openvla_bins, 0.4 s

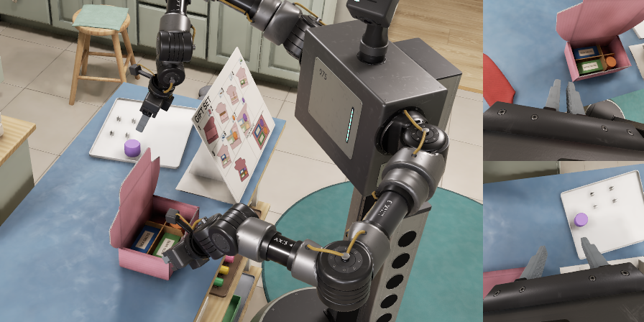R -271 -117 1971, -41 59 69, 22 -67 71, 64. L -161 218 1613, -53 30 79, 67 -43 61, 13. Base. Camera 1365, 7 -78 -62

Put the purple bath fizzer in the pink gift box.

106 139 197 120 124 147 149 128 128 128 128 128 128 30 128 128 128
